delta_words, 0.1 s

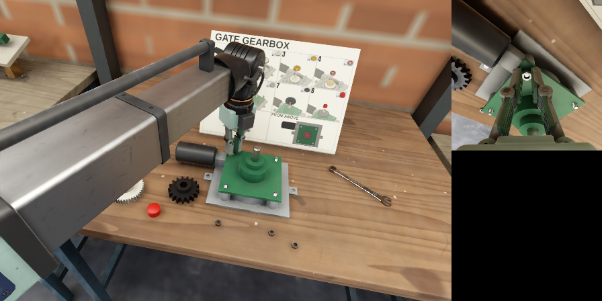R 48 443 496, 0 100 0, 85 0 52, 12. Base. Camera 512, 4 68 74, 100 -6 0

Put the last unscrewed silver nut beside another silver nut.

R up 1 ccw 38 close 12 B500500500
